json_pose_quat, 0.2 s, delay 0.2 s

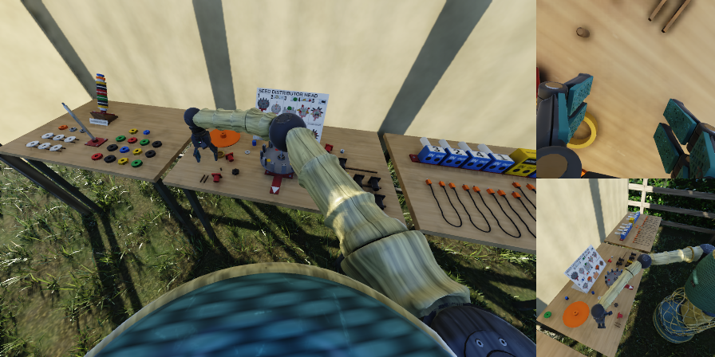R 898 221 852, 0 0 -100, -1 100 0, 80. Base. Head -7 48. Camera 129 -10 1493, 66 -9 -74, -13 -99 0
{"arm": {"position": [0.898, 0.221, 0.852], "rotation": [0.000, 0.003, -1.000, 0.000], "gripper": 0.080}, "base": [0.000, 0.000, 0.000], "head": [-0.129, 0.838]}

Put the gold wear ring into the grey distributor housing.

{"arm": {"position": [0.937, 0.191, 0.882], "rotation": [0.000, 0.077, -0.997, 0.000]}}
